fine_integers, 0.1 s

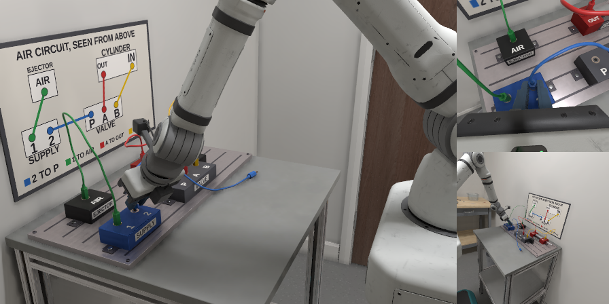R 625 145 72, 63 -23 -75, -33 -95 1, 14. Base. Camera 110 782 495, 41 -84 -37, -90 -43 -1
62505,14545,7167,27831,-4574,10554,1409,0,0,0

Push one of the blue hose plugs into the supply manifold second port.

62519,14547,6650,27868,-4583,10483,3,16,0,0
